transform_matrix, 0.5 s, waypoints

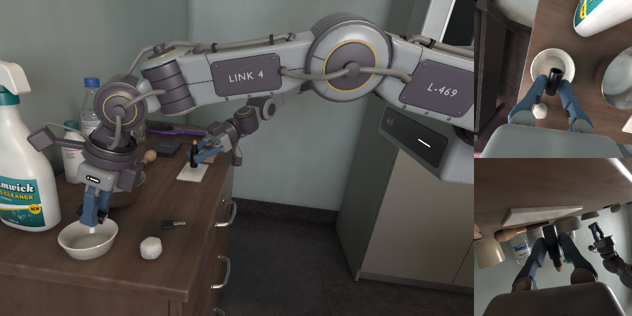R 532 -60 48, 64 64 -42, -71 70 -1, 17. L 610 250 68, 30 2 -95, 5 -100 0, 18. Camera 381 598 322, 6 -92 -38, -99 -10 9
right matrix: -0.291 -0.714 0.637 0.532 -0.307 0.700 0.645 -0.060 -0.906 -0.008 -0.423 0.048; gripper: 0.017
left matrix: 0.953 0.045 0.301 0.610 0.042 -0.999 0.016 0.250 0.301 -0.003 -0.953 0.068; gripper: 0.018

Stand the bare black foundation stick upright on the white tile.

right matrix: -0.292 -0.714 0.636 0.532 -0.304 0.700 0.646 -0.061 -0.907 -0.004 -0.422 0.043; gripper: 0.000
left matrix: 0.952 0.046 0.302 0.615 0.042 -0.999 0.018 0.250 0.303 -0.005 -0.953 0.051; gripper: 0.000
